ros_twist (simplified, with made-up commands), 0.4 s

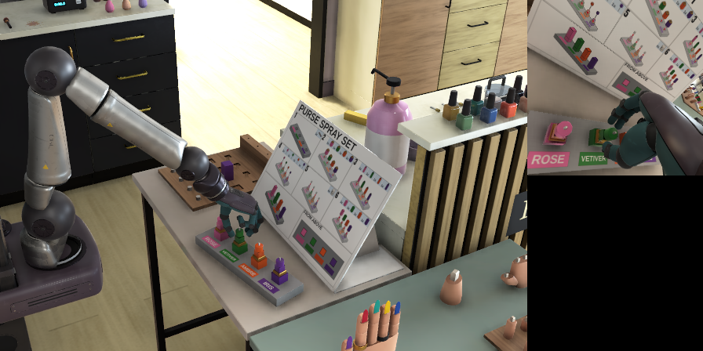R 472 -139 85, -2 -3 -100, 98 -17 -2, 27, tips 15 26 124, 23 68 125, 7 68 125, -10 40 66, -22 39 60. Base. Camera -84 -1344 1033, 39 76 -51, 89 -45 1

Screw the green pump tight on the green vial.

twist: {linear: {x: 0.001, y: 0.000, z: 0.000}, angular: {x: 0.06, y: 0.02, z: 1.29}}
gripper: {position: 0.027}
thumb: {thumb_x: 0.000, thumb_y: 0.000, thumb_z: 0.000}
index: {index_x: 0.000, index_y: 0.000, index_z: 0.000}
middle: {middle_x: 0.000, middle_y: 0.000, middle_z: 0.000}
ring: {ring_x: 0.000, ring_y: 0.000, ring_z: 0.000}
little: {little_x: 0.000, little_y: 0.000, little_z: 0.000}
cmd_vel: {linear: {x: 0.000, y: 0.000}, angular: {z: 0.000}}
